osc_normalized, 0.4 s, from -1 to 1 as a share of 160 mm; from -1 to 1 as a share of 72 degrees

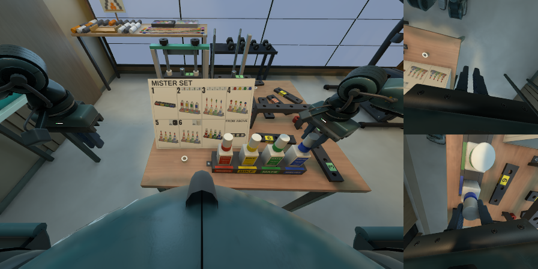R 391 -363 182, 4 -10 -99, 93 36 0, 31. L 339 300 234, 2 0 -100, 1 100 0, 12. Base. Head 0 50. Camera 106 0 550, 64 0 -77, 0 -100 0

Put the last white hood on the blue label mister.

[0.003, -0.008, -0.038, -0.020, 0.044, 0.460, 0.53, 0.000, 0.000, 0.000, 0.000, 0.000, 0.000, 0.78, 0.000, 0.000, 0.000, 0.000, 0.000]
